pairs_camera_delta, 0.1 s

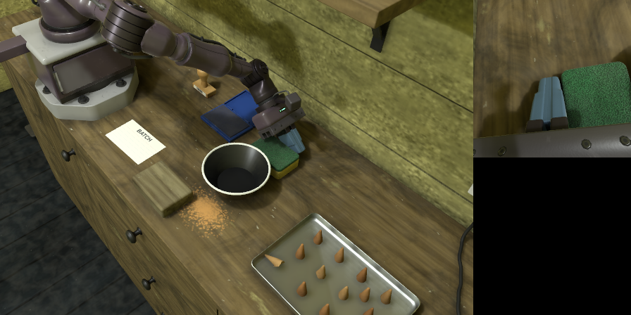R 127 -21 924, 50 86 9, -76 48 -44, 0. Camera 1493, 1 -67 -74

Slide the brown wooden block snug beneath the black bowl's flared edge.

position x=-6 y=+4 z=-3 grip=+1
